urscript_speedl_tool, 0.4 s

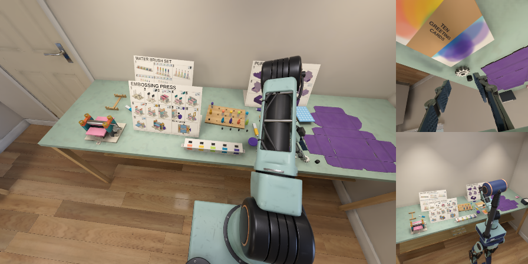R 564 696 388, 62 70 -36, 50 0 87, 57. Base. Head 6 53. Camera 754, 0 80 60, 100 0 0

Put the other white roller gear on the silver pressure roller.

speedl(in_tool([0.003, 0.003, 0.015, 0.00, 0.00, 0.00]), a=5)
rq_move(149)
set_base([0.000, 0.000, 0.000])
set_head([0.00, 0.00])
